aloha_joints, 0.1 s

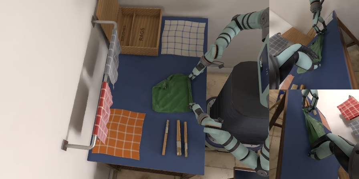R joints 19 38 -42 130 41 -81 39, 371 -90 22, 16 -3 -99, 70 71 9, 16, tips 13 26 105, 18 53 106, 3 55 106. L joints 1 31 -19 126 -148 61 134, 373 115 25, 25 -25 -94, -50 79 -34, 14, tips 13 -26 104, 18 -54 105, 3 -52 105. Torso joints 237. Base. Camera 519 560 1364, 13 -37 -92, -99 -12 -9
[0.016, 0.544, -0.336, 2.194, -2.577, 1.059, 2.342, 0.17, 0.013, -0.026, 0.104, 0.018, -0.054, 0.105, 0.003, -0.052, 0.105, 0.328, 0.659, -0.738, 2.268, 0.709, -1.412, 0.679, 0.19, 0.013, 0.026, 0.105, 0.018, 0.053, 0.106, 0.003, 0.055, 0.106, 0.237, 0.000, 0.000, 0.000]

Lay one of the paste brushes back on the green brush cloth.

[0.007, 0.552, -0.329, 2.202, -2.568, 1.059, 2.338, 0.24, 0.013, -0.023, 0.104, 0.017, -0.055, 0.105, 0.003, -0.055, 0.106, 0.321, 0.665, -0.734, 2.281, 0.709, -1.416, 0.683, 0.24, 0.013, 0.024, 0.105, 0.017, 0.054, 0.106, 0.004, 0.056, 0.105, 0.237, 0.000, 0.000, 0.000]
